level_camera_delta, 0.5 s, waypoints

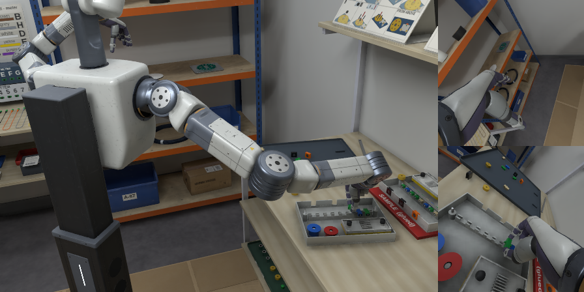R 379 762 1075, 1 100 -1, -2 1 100, 11, tips 17 30 124, 16 67 125, 6 45 63, -10 43 56, -22 41 51. L -427 350 1698, 0 100 0, -41 0 -91, 96, tips 15 12 123, 21 -106 124, 4 -106 125, -13 -107 122, -28 -104 102. Base. Camera 814, -3 44 90, 100 6 0

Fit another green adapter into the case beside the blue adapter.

R499507498501499501489t502516495i502483495m500499501r500500500l500500500 L500500500 B500500500
